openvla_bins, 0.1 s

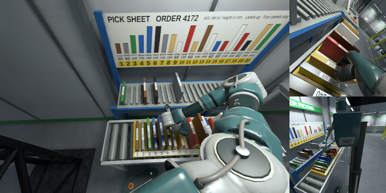R 225 225 698, 1 61 79, 100 -5 2, 2, tips 15 36 124, 15 62 125, 6 45 62, -10 43 56, -22 42 51. Base. Head -26 52. Camera 1578, 0 -61 -79

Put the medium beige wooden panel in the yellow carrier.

128 126 132 128 128 128 0 128 128 128 128 128 128 128 128 128 128 128 128 128 128 128 128 128 128 128 128
